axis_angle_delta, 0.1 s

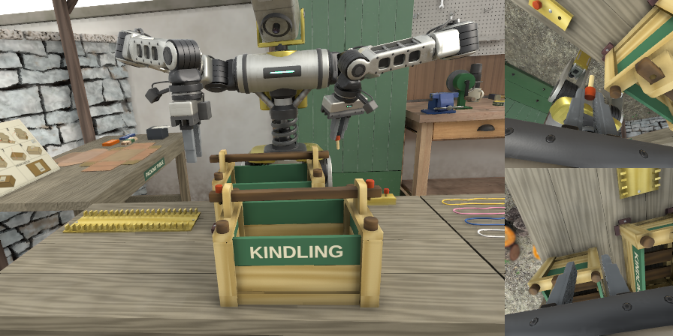R 490 -200 256, 0 0 -100, -100 1 0, 37. L 223 152 229, -37 -13 -92, 39 -92 -3, 14. Base. Camera 1173 2 433, -95 -10 -30, -9 99 -7

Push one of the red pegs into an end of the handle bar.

right position: 0.0 0.0 -0.1
left position: 1.2 -6.3 1.2; rotation: -0.01 -0.17 0.99 12.5; gripper: 0.0
base: 0.0 0.0 0.0
